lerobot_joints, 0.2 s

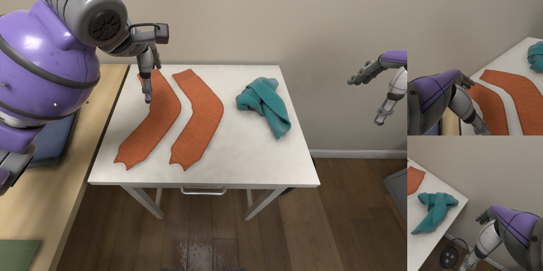R joints 29 109 -6 124 73 -43 50, 469 -353 931, 0 1 -100, 100 -3 0, 96, tips 15 -12 123, 21 106 124, 4 106 125, -13 107 122. L joints 83 31 -39 120 35 -108 50, 528 121 931, 0 0 -100, -100 0 0, 96, tips 15 12 123, 21 -106 124, 4 -106 125, -12 -107 122. Torso joints 349. Base. Head 0 56. Camera 180 0 1216, 56 0 -83, 0 -100 0
{"right_j1.pos": 28.7, "right_j2.pos": 109.4, "right_j3.pos": -6.0, "right_j4.pos": 124.1, "right_j5.pos": 72.8, "right_j6.pos": -42.8, "right_j7.pos": 49.7, "right_grip.pos": 100, "right_thumb_x.pos": 15.0, "right_thumb_y.pos": -12.0, "right_thumb_z.pos": 123.1, "right_index_x.pos": 21.1, "right_index_y.pos": 105.7, "right_index_z.pos": 124.2, "right_middle_x.pos": 4.0, "right_middle_y.pos": 106.3, "right_middle_z.pos": 125.3, "right_ring_x.pos": -12.5, "right_ring_y.pos": 106.7, "right_ring_z.pos": 121.6, "left_j1.pos": 82.8, "left_j2.pos": 31.3, "left_j3.pos": -38.7, "left_j4.pos": 120.5, "left_j5.pos": 34.9, "left_j6.pos": -108.1, "left_j7.pos": 49.6, "left_grip.pos": 100, "left_thumb_x.pos": 15.1, "left_thumb_y.pos": 12.0, "left_thumb_z.pos": 123.1, "left_index_x.pos": 21.1, "left_index_y.pos": -105.7, "left_index_z.pos": 124.2, "left_middle_x.pos": 4.0, "left_middle_y.pos": -106.2, "left_middle_z.pos": 125.3, "left_ring_x.pos": -12.5, "left_ring_y.pos": -106.9, "left_ring_z.pos": 121.6, "t1.pos": 348.7, "forward.pos": 0.0, "left.pos": 0.0, "turn_left.pos": 0.0, "pan.pos": 0.0, "tilt.pos": 56.1}

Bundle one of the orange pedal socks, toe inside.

{"right_j1.pos": 35.5, "right_j2.pos": 104.0, "right_j3.pos": -11.0, "right_j4.pos": 125.4, "right_j5.pos": 70.8, "right_j6.pos": -47.5, "right_j7.pos": 49.4, "right_grip.pos": 100, "right_thumb_x.pos": 14.9, "right_thumb_y.pos": -12.0, "right_thumb_z.pos": 123.1, "right_index_x.pos": 21.1, "right_index_y.pos": 105.6, "right_index_z.pos": 124.3, "right_middle_x.pos": 3.9, "right_middle_y.pos": 106.3, "right_middle_z.pos": 125.3, "right_ring_x.pos": -12.6, "right_ring_y.pos": 106.7, "right_ring_z.pos": 121.6, "left_j1.pos": 82.8, "left_j2.pos": 31.3, "left_j3.pos": -38.7, "left_j4.pos": 120.5, "left_j5.pos": 34.8, "left_j6.pos": -108.0, "left_j7.pos": 49.6, "left_grip.pos": 100, "left_thumb_x.pos": 15.1, "left_thumb_y.pos": 12.0, "left_thumb_z.pos": 123.1, "left_index_x.pos": 21.1, "left_index_y.pos": -105.7, "left_index_z.pos": 124.2, "left_middle_x.pos": 4.0, "left_middle_y.pos": -106.2, "left_middle_z.pos": 125.3, "left_ring_x.pos": -12.5, "left_ring_y.pos": -106.9, "left_ring_z.pos": 121.5, "t1.pos": 349.2, "forward.pos": 0.0, "left.pos": 0.3, "turn_left.pos": 0.0, "pan.pos": -0.1, "tilt.pos": 56.2}
